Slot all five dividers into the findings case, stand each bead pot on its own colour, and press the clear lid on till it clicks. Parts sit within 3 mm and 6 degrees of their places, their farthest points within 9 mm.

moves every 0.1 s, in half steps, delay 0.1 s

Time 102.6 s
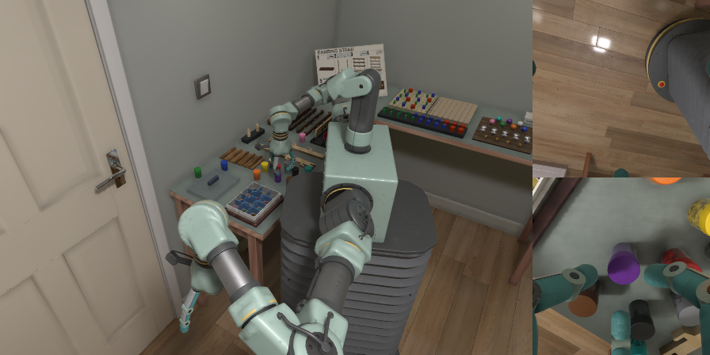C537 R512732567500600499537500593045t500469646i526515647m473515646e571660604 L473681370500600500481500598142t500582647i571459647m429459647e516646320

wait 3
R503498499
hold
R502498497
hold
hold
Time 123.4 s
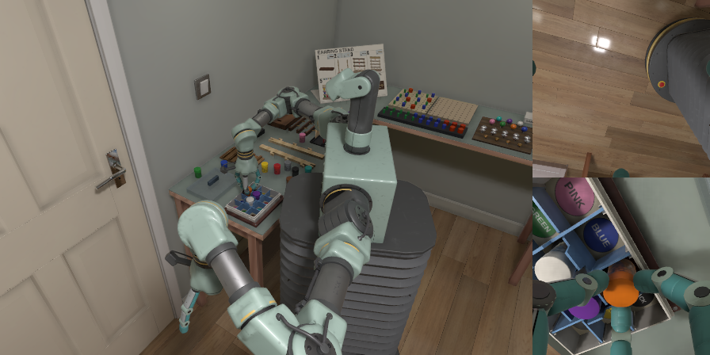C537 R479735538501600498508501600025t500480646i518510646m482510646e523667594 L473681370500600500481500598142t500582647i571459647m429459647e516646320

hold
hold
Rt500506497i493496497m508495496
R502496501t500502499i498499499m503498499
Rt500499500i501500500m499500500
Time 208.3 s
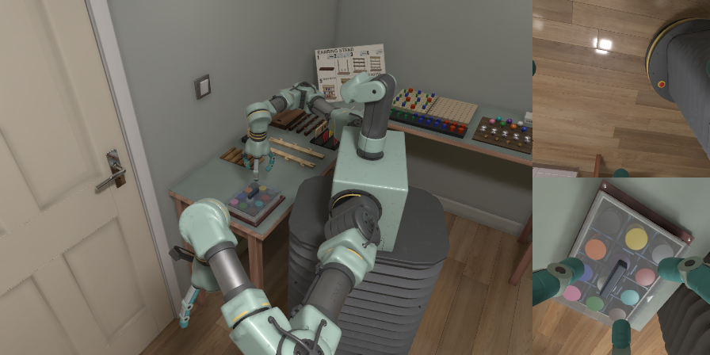C537 R490710538496600504583505444069t500457647i537521647m464521646e538660589 L474681372500600501489500599142t500582647i571459647m429459647e512646318

R529458565
R518476538498500496500
hold
hold
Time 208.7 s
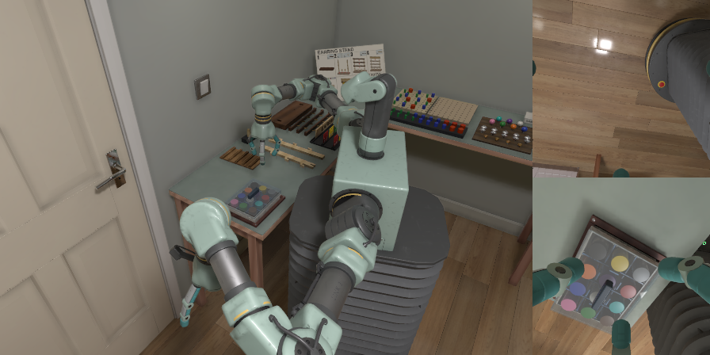C537 R496703550500600500583500444069t500457647i537521647m463521646e550655594 L474681372500600500489500599142t500582647i571459647m429459647e512646318

hold
hold
hold
hold
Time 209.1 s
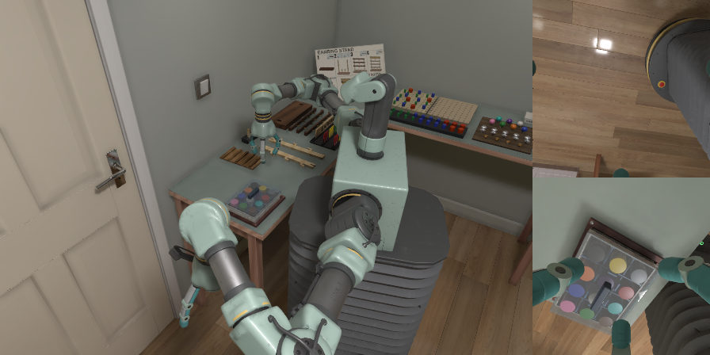C537 R496703551500600500583500444069t500457647i537521647m463521646e550655594 L474681372500600500489500599142t500582647i571459647m429459647e512646318

hold
hold
hold
hold
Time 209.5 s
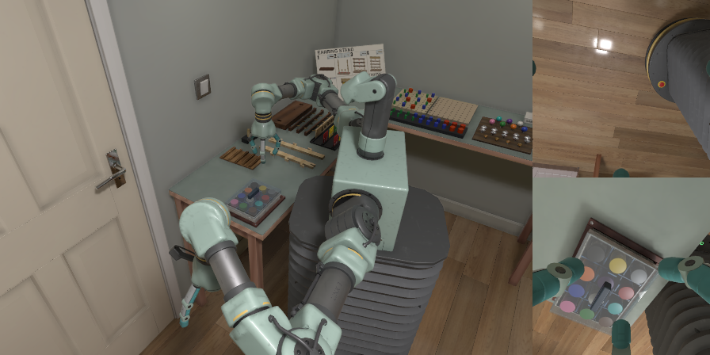C537 R496703551500600500583500444069t500457647i537521647m463521646e550655594 L474681372500600500489500599142t500582647i571459647m429459647e512646318

hold
hold
hold
hold
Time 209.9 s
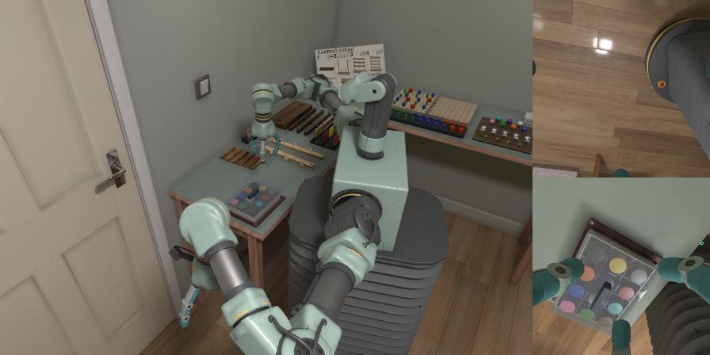C537 R496703551500600500583500444069t500457647i537521647m463521646e550655594 L474681372500600500489500599142t500582647i571459647m429459647e512646318

done
